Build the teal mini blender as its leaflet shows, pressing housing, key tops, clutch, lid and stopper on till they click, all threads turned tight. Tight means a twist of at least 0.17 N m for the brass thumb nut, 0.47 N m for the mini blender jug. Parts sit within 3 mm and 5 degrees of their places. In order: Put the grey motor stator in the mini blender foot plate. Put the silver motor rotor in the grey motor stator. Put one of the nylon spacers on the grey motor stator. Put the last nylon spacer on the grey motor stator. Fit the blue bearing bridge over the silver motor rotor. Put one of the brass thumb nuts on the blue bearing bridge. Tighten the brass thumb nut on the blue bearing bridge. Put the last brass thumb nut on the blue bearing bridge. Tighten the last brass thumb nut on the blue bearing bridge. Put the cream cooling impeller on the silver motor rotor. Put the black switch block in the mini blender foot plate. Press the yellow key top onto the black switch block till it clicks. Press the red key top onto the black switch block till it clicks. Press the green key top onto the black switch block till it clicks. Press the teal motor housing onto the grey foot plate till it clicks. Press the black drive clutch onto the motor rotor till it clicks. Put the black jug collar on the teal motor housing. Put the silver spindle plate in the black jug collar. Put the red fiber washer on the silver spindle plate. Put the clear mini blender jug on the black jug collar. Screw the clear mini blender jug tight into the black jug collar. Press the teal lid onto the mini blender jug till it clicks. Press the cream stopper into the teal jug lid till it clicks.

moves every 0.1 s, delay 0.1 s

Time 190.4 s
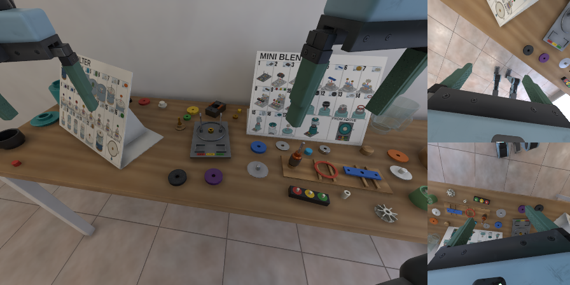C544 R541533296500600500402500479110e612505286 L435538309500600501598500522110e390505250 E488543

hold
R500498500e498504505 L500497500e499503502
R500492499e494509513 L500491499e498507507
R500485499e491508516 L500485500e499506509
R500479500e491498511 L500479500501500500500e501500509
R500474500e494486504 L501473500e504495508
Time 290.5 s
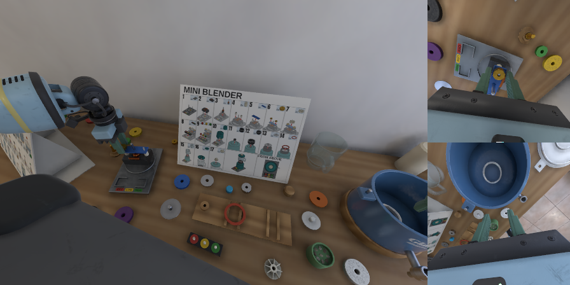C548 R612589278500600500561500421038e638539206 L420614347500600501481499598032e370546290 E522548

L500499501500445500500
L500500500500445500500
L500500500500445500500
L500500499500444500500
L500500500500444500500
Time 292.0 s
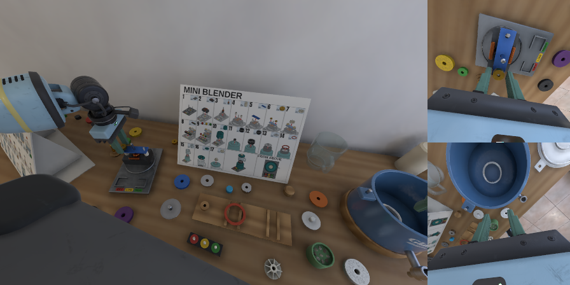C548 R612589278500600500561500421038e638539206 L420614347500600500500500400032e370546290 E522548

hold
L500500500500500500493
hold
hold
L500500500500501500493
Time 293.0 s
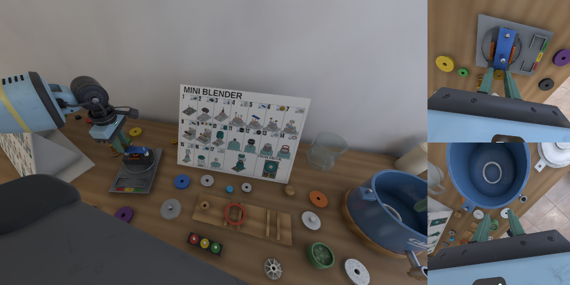C548 R612589278500600500561500421038e638539206 L420614347500600501478500402023e370546290 E522548

L500500500500554500500
L500500500500555500500
L500500500500556500500
L500500500500556500500
L500500500500555500500
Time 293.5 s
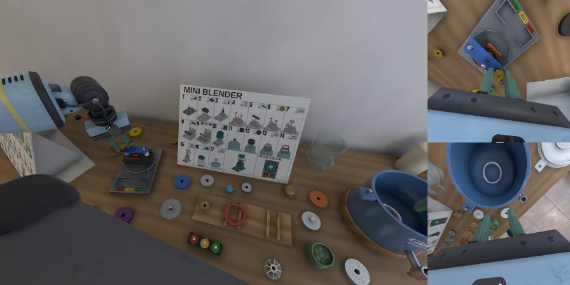C548 R612589278500600500561500421038e638539206 L420614347500600501405500468023e370546290 E522548

L500500500500555500500
L501500500500555500500e500498501
L501500500500556500500
L501500500500556500500
L501500500500555500500
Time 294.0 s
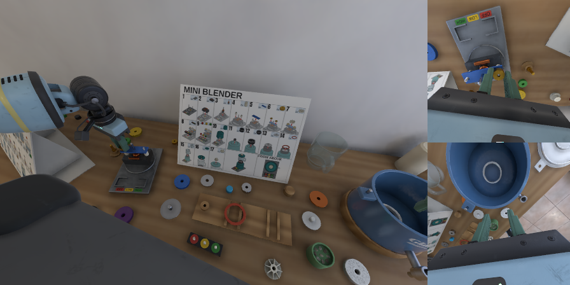C548 R612589278500600500561500421038e638539206 L420614347500600501417499556023e370545290 E522548

L501500500500555500500
L501500500500556500500
L501500500500556500500e501498502
L501500500500555500500
L501500500500555500500
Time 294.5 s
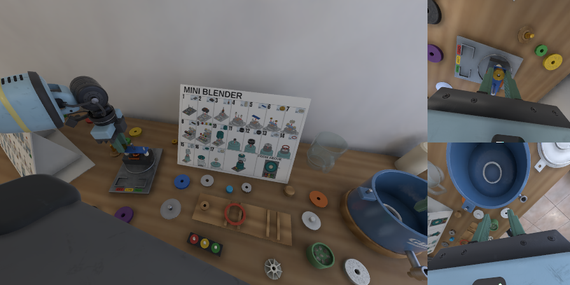C548 R612589278500600500561500421038e638539206 L420614347500600501514499599023e370545290 E522548

L501500500500556500500
L501500500500555500500
L501500500500555500500
L501500500499556500500
L501500499499556500500e500498501
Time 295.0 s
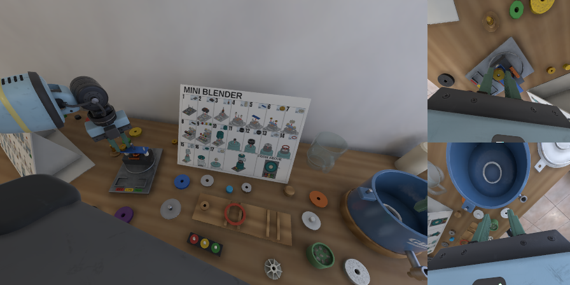C548 R612589278500600500561500421038e638539206 L420614347500600501587500549023e370546290 E522548

L501500499500555500500
L501499499500555500500
L501499499500556500500
L501499499500544500500
L500499500500522500500
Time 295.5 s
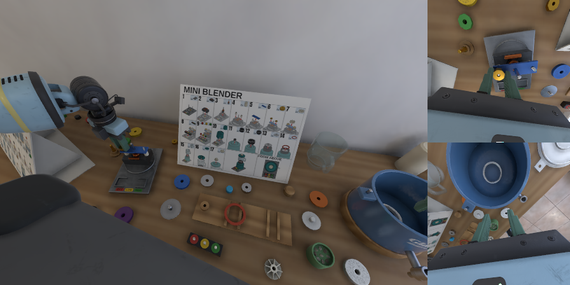C548 R612589278500600500561500421038e638539206 L420614347500600501585501448023e370545290 E522548

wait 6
L501498500
hold
hold
L501498499500500500510
L501498499500500500508
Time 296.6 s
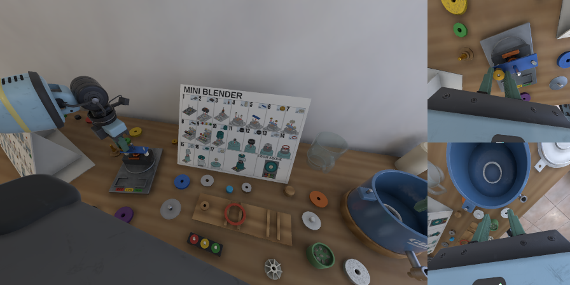C548 R612589278500600500561500421038e638539206 L420614347500600501582501443023e370545290 E522548

L500499500
hold
L499501500500488500500
L500500499500467500500
L500500499500452500500e500497501
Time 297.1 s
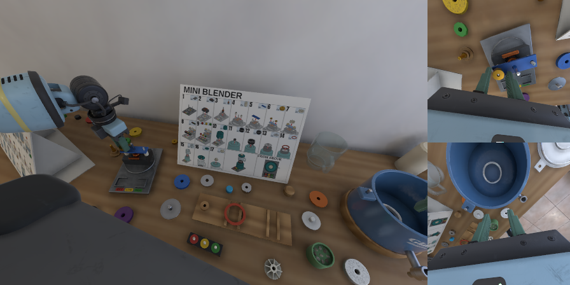C548 R612589278500600500561500421038e638539206 L420614347500600501589500455031e370546290 E522548

L500500500500448500500
L500500501500447500500
L500501500499447500500
L500500500500447500500
L500500500500446500500
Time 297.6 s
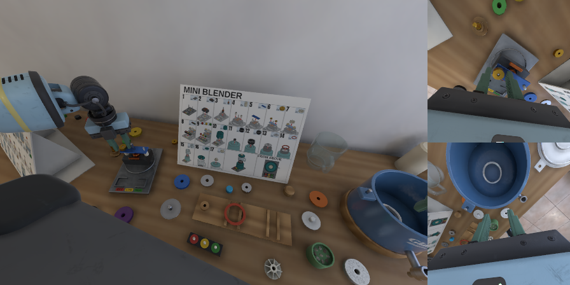C548 R612589278500600500561500421038e638539206 L420614347500600501592500539031e370545290 E522548

L500500500500446500500
L500500500500447500500
L500500500500447500500e499497500
L500500500500447500500
L500499500500446500500
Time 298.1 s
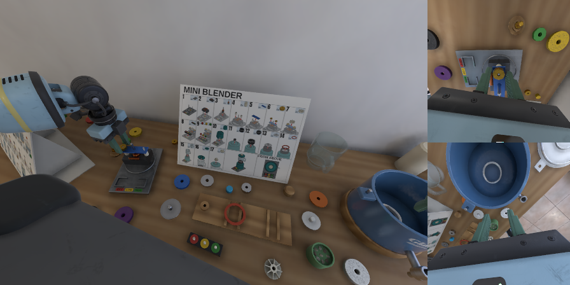C548 R612589278500600500561500421038e638539206 L420614347500600500509500600031e370545290 E522548

L500500499500447500500
L500500500500447500500
L500500500500446501500
L500500500500446501500
L500500500501447500500
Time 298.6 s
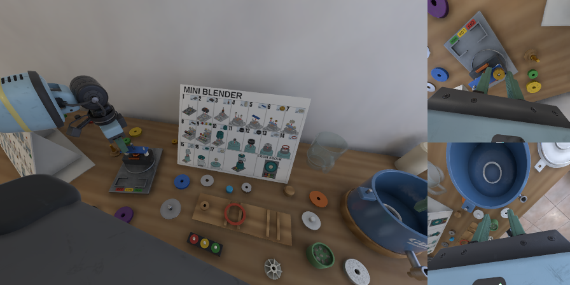C548 R612589278500600500561500421038e638539206 L420613347499600500421499562031e370546290 E522548

L500500500501447500500e500497501
L500500500500447500500
L500500501500447500500
L500501500500446500500
L500500500500447500500
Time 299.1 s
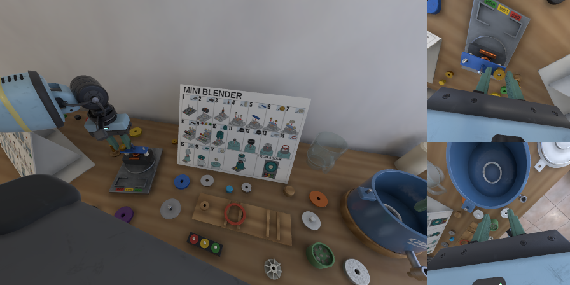C548 R612589278500600500561500421038e638539206 L420614347500600501405500469031e370545290 E522548

L500500499500447500500
L500500500500446500500
L500500500500447500500
L500500500500447500500e500497501
L500500500500446500500
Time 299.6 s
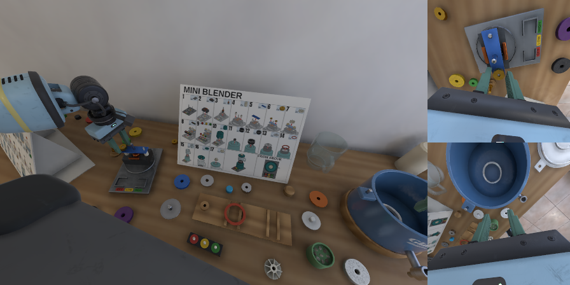C548 R612589278500600500561500421038e638539206 L420614347500600501464500407031e370546290 E522548

L501499500500458500500
L500500500500480500500
L500500500500495500500
hold
L500500500500500500493
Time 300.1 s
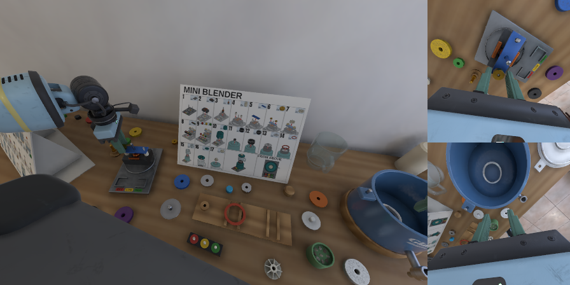C548 R612589278500600500561500421038e638539206 L420614347500600501521501402031e370545290 E522548

hold
L500500500500500500493
L500500500500500500493
hold
hold
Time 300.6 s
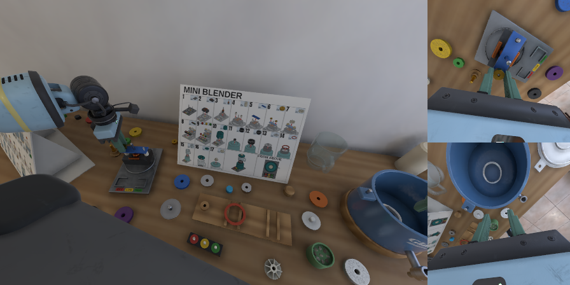C548 R612589278500600500561500421038e638539206 L420614347500600501521501402023e370545290 E522548

L500500500500513500493
L500500500500535500500
L500500500500550500500
L500500500500555500500
L500500500500556500500
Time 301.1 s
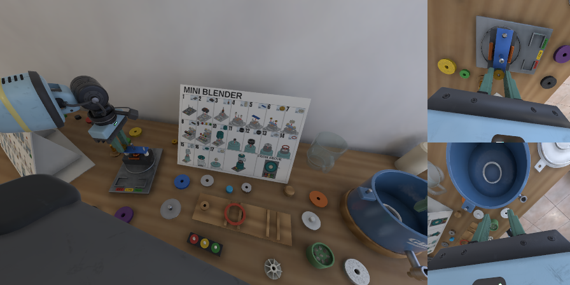C548 R612589278500600500561500421038e638539206 L420614347500600501468501405023e370546290 E522548

L500500500500557500500
L500500500500557500500e501498502
L500500501500556500500
L500500501500556500500
L501500501500556500500
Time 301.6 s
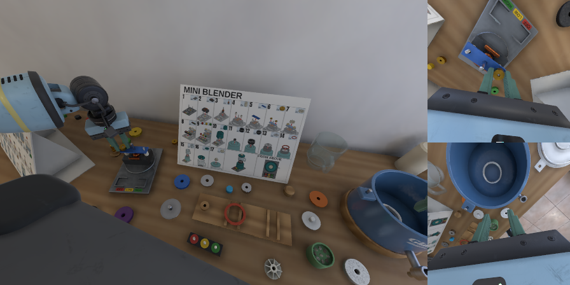C548 R612589278500600500561500421038e638539206 L420614347500600501402500479023e370545290 E522548

L501500501500557500500
L501500501500557500500
L501500501500557500500
L501500501500556500500e500498501
L501500501500556500500
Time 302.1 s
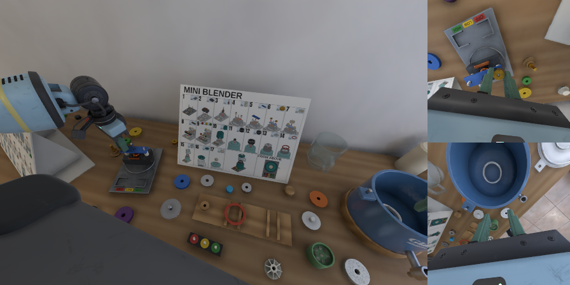C548 R612589278500600500561500421038e638539206 L420614347499600500433499574023e370545290 E522548

L502500500500556500500
L502500500500556499500
L502500500500557499500
L502500500500557499500
L502500500500557500500e501498502
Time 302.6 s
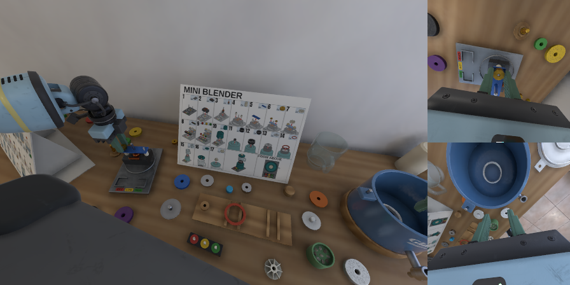C548 R612589278500600500561500421038e638539206 L420614347499600501530499595023e370546290 E522548

L502500500499556500500
L502499499499556500500
L501499499499557500500
L501499499500557500500
L501499500500545500500
